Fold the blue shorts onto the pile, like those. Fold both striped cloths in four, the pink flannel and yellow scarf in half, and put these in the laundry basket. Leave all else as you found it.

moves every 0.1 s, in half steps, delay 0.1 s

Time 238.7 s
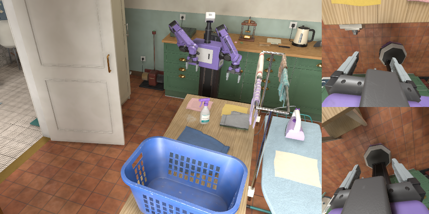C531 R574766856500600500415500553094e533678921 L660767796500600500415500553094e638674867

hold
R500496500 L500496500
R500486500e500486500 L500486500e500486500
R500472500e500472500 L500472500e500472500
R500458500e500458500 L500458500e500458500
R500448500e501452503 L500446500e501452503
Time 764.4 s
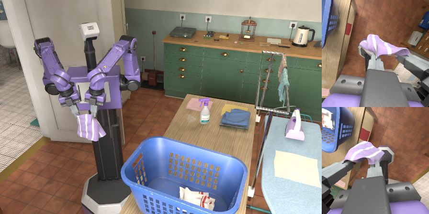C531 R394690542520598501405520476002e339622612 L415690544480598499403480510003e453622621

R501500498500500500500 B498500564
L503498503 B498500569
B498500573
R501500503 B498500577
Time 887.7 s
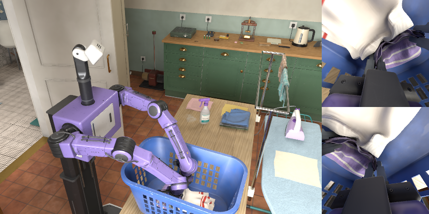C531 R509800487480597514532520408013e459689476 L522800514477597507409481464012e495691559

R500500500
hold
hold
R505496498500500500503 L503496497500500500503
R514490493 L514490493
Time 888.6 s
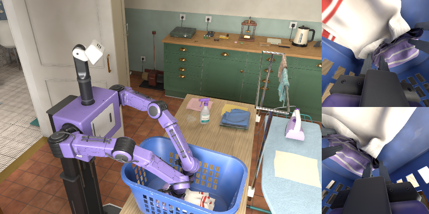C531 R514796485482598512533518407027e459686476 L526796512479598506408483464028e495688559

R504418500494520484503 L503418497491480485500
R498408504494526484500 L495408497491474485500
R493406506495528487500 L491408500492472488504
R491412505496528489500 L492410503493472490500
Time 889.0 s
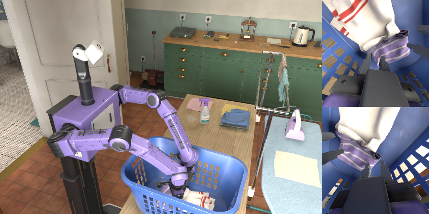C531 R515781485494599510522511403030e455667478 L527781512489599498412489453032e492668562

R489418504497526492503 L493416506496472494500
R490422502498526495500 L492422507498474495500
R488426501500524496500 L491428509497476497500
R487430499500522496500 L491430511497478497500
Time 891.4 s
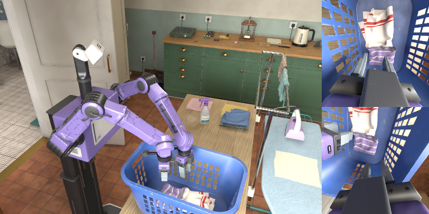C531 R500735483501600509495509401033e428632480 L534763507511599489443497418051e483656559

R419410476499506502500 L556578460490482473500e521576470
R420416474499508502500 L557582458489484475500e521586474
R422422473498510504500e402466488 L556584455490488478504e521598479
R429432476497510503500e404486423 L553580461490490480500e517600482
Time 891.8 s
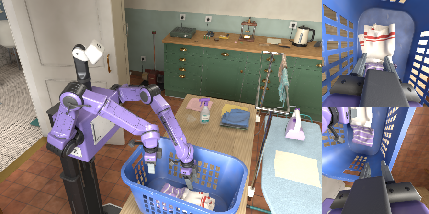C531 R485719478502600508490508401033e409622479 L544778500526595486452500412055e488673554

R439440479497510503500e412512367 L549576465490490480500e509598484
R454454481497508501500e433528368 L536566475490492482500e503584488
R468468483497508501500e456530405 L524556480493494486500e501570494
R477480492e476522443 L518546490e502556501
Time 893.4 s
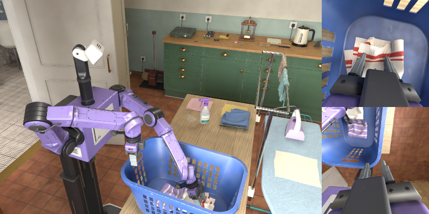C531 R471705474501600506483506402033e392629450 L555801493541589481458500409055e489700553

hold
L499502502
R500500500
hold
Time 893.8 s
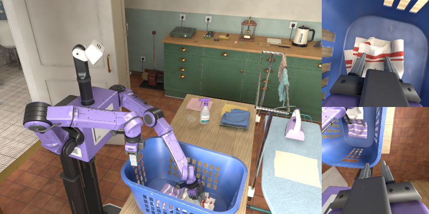C531 R471705474501600506483506402033e392629450 L555801493541589481458500409055e489700553

hold
hold
hold
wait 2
L500502500500500500494
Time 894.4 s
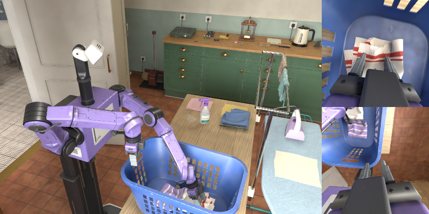C531 R471705474501600506483506402033e392629450 L555801493541589481458500409055e489700553

hold
hold
hold
L500502500500500500493
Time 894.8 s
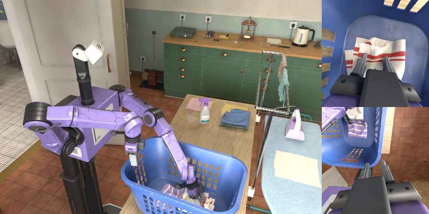C531 R471705474501600506483506402033e392629450 L555802493541589481458500409049e489700553

hold
L498502499500500500494
hold
hold
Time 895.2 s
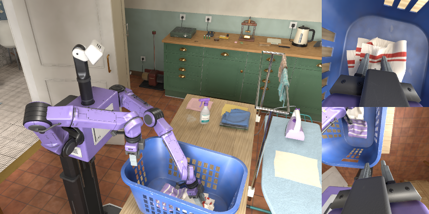C531 R471705474501600505483506402033e392629450 L555802493541589481458500409036e489700553

hold
L500502500500500500493
hold
hold
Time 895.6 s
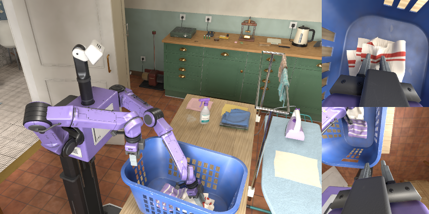C531 R471705474501600505483506402033e392629450 L555802493542589481458501409029e489700553

hold
L500500500500500500494
hold
hold
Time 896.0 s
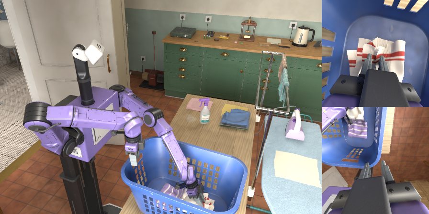C531 R471705474501600505483506402033e392629450 L555802493542589482458501409023e489700553

hold
L500502500499500502494
hold
hold
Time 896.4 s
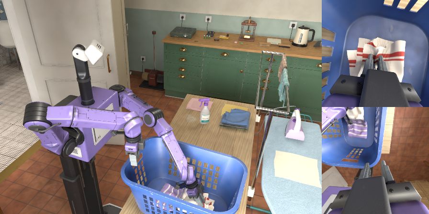C531 R471705474501600506483506402033e392629450 L555802493541589481458500409017e489700553

hold
L501500498500500500493
hold
hold
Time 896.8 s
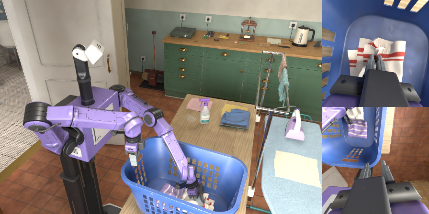C531 R471705474501600506483506402033e392629450 L555802493541589481458500409011e489700553

L500502500
L500502500498500499497
hold
L500500500500500500503
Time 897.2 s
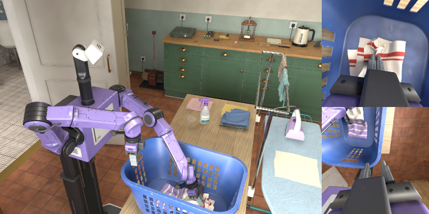C531 R471705474501600506483506402033e392629450 L555802493541589481458500409005e489700553

hold
hold
hold
L499500502500500500495
hold
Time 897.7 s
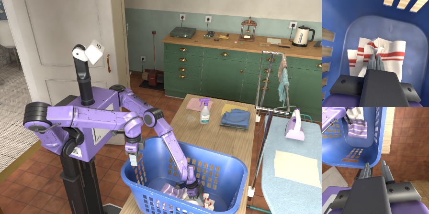C531 R471705474501600506483506402033e392629450 L554802493541589481458500409006e489700553

L500502500
hold
hold
hold
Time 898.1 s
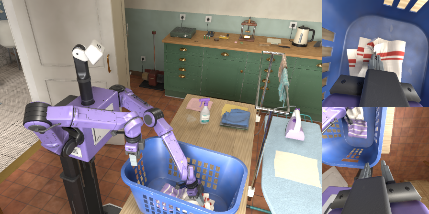C531 R471705474501600506483506402033e392629450 L554802493541589481458500409003e489700553

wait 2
L511490494498500495500
L521480488495500491500
L530468483493500486500
L531460481491500485500
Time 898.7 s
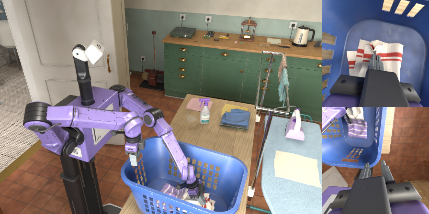C531 R471705474501600506483506402033e392629450 L557799491545587479458500409003e489700552

L533450480492500483500e497478497
L532442479492500483500e503474499
L529436480492500483500e503466499
L524430482492500483500e503454499
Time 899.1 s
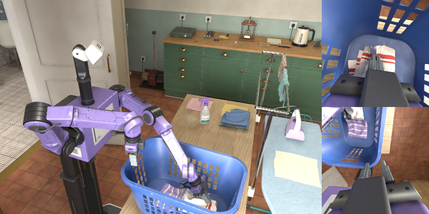C531 R471705474501600506483506402033e392629450 L563790488553581476458500409003e488696552

L517430486494500489500e502450505
L512432488497500492500e508456510
L508438493498500495500e510460511
L507442494498500495500e509460515
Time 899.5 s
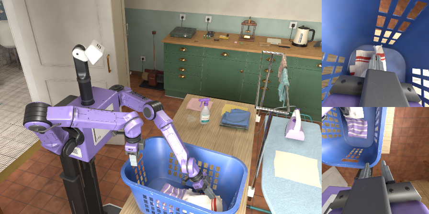C531 R471705474501600506483506402033e392629450 L566776485559576473458500409003e490686553

L503452497e510468516
L502458496499500497500e507472514
L501474498e504482511
L501488498498500499500e502492505
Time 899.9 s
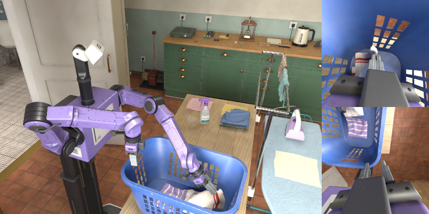C531 R471705474501600506483506402033e392629450 L567768484561574472458500409003e491680555

hold
hold
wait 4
L500472500
L500442500
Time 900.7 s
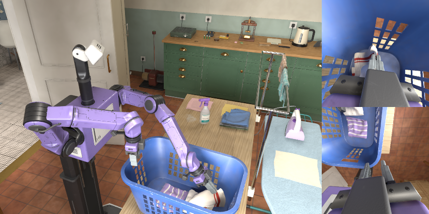C531 R471705474501600506483506402033e392629450 L567768484561574472458500409003e491680556

L503420499499500497500
L502418501
L502418501
L502418501499500497500e500454524
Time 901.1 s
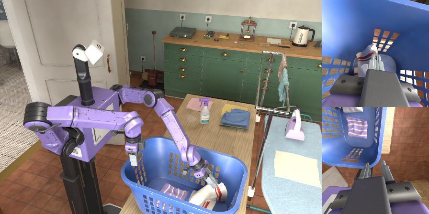C531 R471705474501600506483506402033e392629450 L567754484562573472458500409003e490669558

L503418499
L502418501
L500414500498500499500
L498414499499500497500
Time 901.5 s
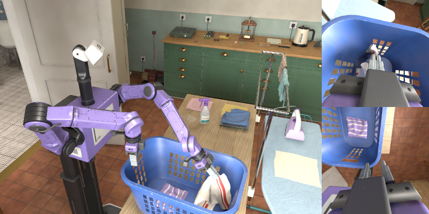C531 R471705474501600506483506402033e392629450 L567738484563572471458500409003e489661563

L498412499498500495500
L500412500
L499410502498500495500e491464524
L497408503498500495500e491464524
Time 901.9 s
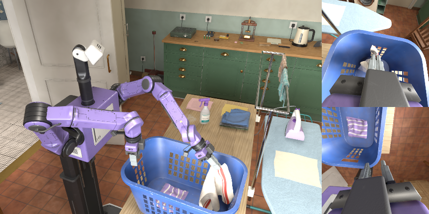C531 R471705474501600506483506402033e392629450 L567724484564571471458500409003e487655565

L497406503496500494500e489464524
L497404503496500494500
L496404505496500494500
L496404505496500494500
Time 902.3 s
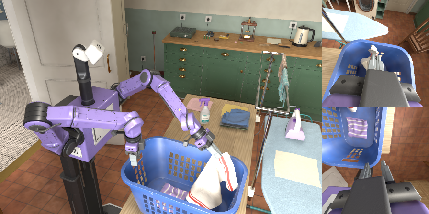C531 R471705474501600506483506402033e392629450 L566704485567567469458500409003e484647571

L494404504498500495500
L493404506498500495500
L490404508497500492500e484474521
L484402510497500492500e483472523
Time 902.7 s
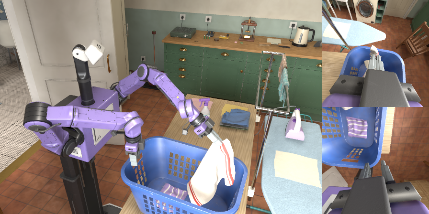C531 R471705474501600506483506402033e392629450 L565686486570564468458500409003e481642574

L476402513497500492500e480470524
L471402515496500494500
L467406518496500494500
L465408519496500494500
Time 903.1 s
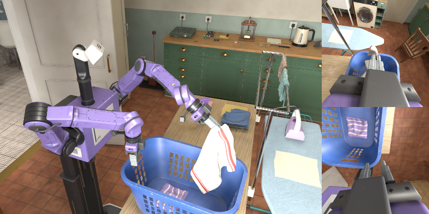C531 R471705474501600506483506402033e392629450 L561668488573560466458500409003e477636579

L464412521498500495500
L461416522498500495500
L460420525498500495500e472474531
L456424528e472474533
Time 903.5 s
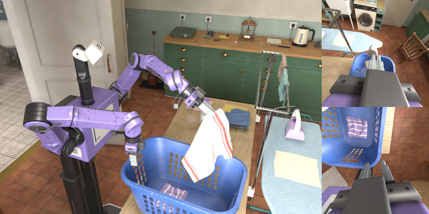C531 R471705474501600506483506402033e392629450 L554651492575557465458500409003e470630584

L453426531499500497500e472476533
L448428531499500497500e467476533
L445432534499500497500e465478537
L443436538e466480540
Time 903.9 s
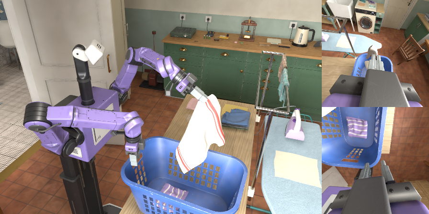C531 R471705474501600506483506402033e392629450 L545638498576554465458500409003e464625591

L440444539e477486545
L441450541498500499500e491492549
L441460541e502498554
L441466541e507502552
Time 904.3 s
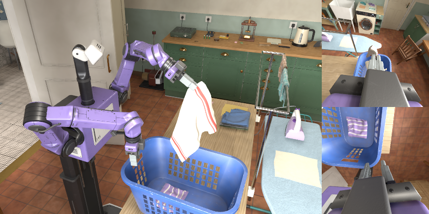C531 R471705474501600506483506402033e392629450 L535628504577554464458500409003e461623598

L441472541e511506549
L441474543501498498500e511508547
L440478545e511510547
L439480547e512510545
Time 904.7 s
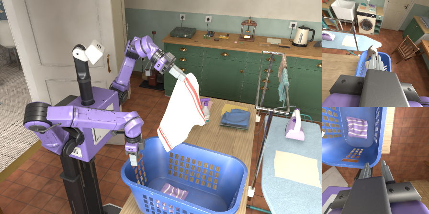C531 R471705474501600506483506402033e392629450 L522622513577553464458500409003e463625610

L436486548e513512543
L439490547e513514539
L459496532e508510526
hold
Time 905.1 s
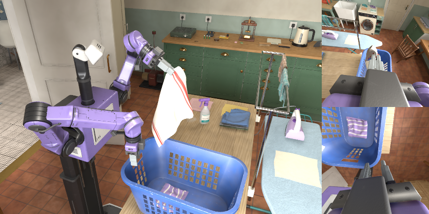C531 R471705474501600506483506402033e392629450 L511619522578552464458500409003e465627617

hold
hold
L501500498
hold
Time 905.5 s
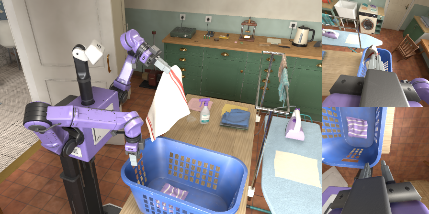C531 R471705474501600506483506402033e392629450 L510619522577553465458500409003e465627617

hold
hold
L500500500
hold
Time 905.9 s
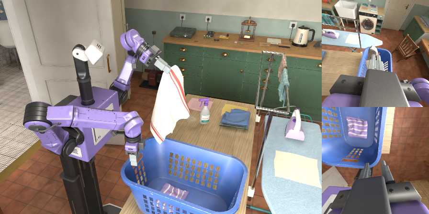C531 R471705474501600505483506402033e392629450 L510619523577553465459500409003e465627617

hold
hold
hold
hold
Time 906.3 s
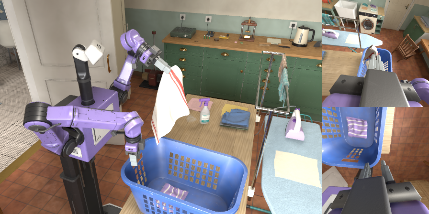C531 R471705474501600506483506402033e392629450 L510619523577553465459500409003e465627617

hold
hold
hold
B500500499
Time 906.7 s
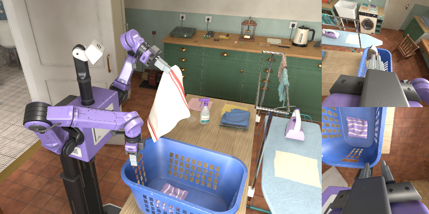C531 R471705474501600506483506402033e392629450 L510619523577553465459500409003e465627617

B499500493
B499500485
B498500476
B498500469
